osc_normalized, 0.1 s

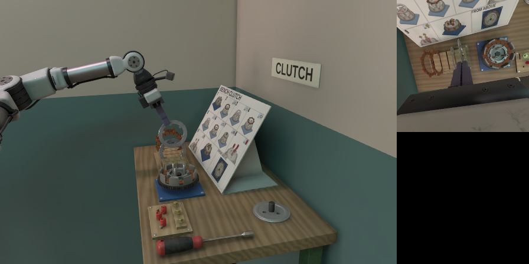R 800 187 187, 38 -16 -91, -33 -94 3, 1. Base. Camera 345 -682 464, 53 79 -31, 82 -57 -2

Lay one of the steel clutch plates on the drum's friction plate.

[-0.036, -0.045, 0.037, -0.164, -0.004, 0.100, 0.99, 0.000, 0.000, 0.000]
